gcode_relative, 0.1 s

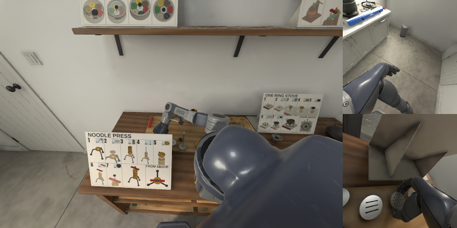R 465 -364 44, 0 1 -100, -3 100 1, 45, tips 15 16 124, 24 75 125, 6 76 125, -10 41 61, -21 40 55. L 366 458 433, 61 -37 -70, -10 -91 40, 96, tips 15 12 123, 21 -106 124, 4 -106 125, -13 -107 122, -28 -104 102. Base. Head -47 40. Camera 92 -62 685, 52 -56 -65, -73 -69 0

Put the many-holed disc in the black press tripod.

T1 G91 G1 X1.4 Y-3.3 Z8.7 A-0.2 B0.2 C-3.8 S29.8
